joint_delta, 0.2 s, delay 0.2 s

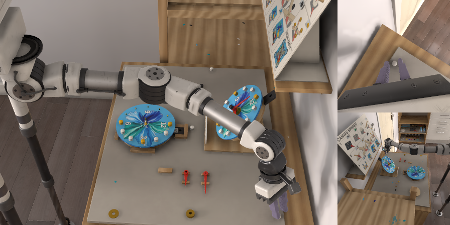R joints -5 87 94 45 86 65 10, 951 -261 41, 23 -26 -94, -75 -66 0, 24. Torso joints 626. Base. Camera 659 -942 1089, -1 72 -70, 100 1 -1

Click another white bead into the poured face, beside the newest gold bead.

R504488504493504489504500 B500500500
